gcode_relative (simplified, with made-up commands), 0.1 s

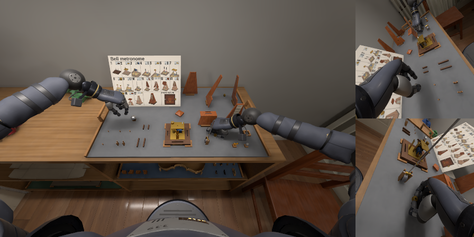R 491 -203 830, 0 0 -100, 39 92 0, 5, tips 17 32 106, 18 60 108, 7 44 74, -10 40 66, -21 39 59. L 532 273 966, 0 0 -100, -26 96 0, 7, tips 15 -31 124, 15 -63 125, 6 -44 74, -10 -40 66, -21 -39 60. Base. Head 0 50. Camera 127 0 1411, 64 0 -77, 0 -100 0

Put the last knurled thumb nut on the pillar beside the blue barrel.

T1 G91 G1 X0.0 Y0.2 Z1.5 A0.0 B0.0 C0.0 S0.0
T2 G91 G1 X0.0 Y0.0 Z0.0 A0.0 B0.0 C0.0 S6.8
